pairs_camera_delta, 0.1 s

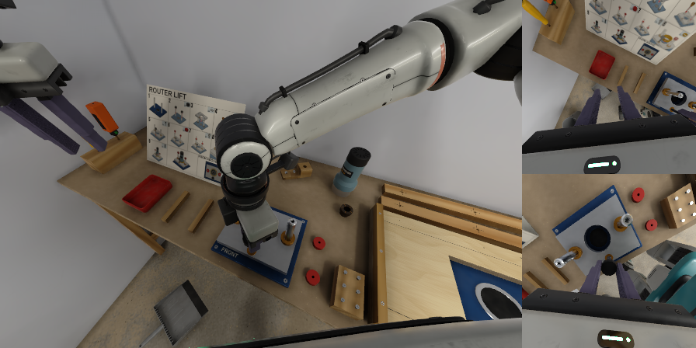R -24 145 395, -1 69 73, 45 65 -61, 34. L -350 -58 346, -4 52 85, 98 -14 13, 40. Base. Head -6 47. Camera 513, 0 -68 -73

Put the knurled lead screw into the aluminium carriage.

R: rotation rx=+0.0 ry=+0.0 rz=-0.1 grip=+12 | L: position x=+0 y=+0 z=+0 | base forward=+0 left=+0 turn_left=+0.0
